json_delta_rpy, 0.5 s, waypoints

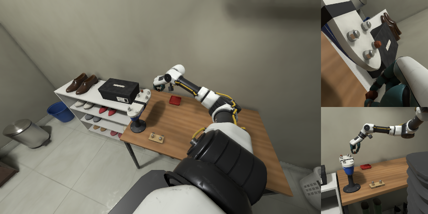R 499 -531 205, 24 -26 -94, 83 55 6, 4, tips 15 33 124, 16 60 125, 7 45 63, -10 43 56, -22 42 51. Base. Head -47 45. Camera 55 -66 687, 47 -51 -72, -73 -68 1

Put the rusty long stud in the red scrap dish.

{"arm": {"position": {"x": -45.7, "y": -161.9, "z": -120.5}, "rotation": {"roll": -0.6, "pitch": -14.7, "yaw": -20.1}, "grip": 0.00, "thumb": {"thumb_x": 1.0, "thumb_y": 11.7, "thumb_z": -3.8}, "index": {"index_x": 2.2, "index_y": -10.9, "index_z": -3.5}, "middle": {"middle_x": -0.1, "middle_y": -0.2, "middle_z": 0.1}, "ring": {"ring_x": -0.1, "ring_y": -0.2, "ring_z": 0.2}, "little": {"little_x": 0.3, "little_y": 0.0, "little_z": 0.0}}, "head": {"pan": 0.1, "tilt": 0.0}}
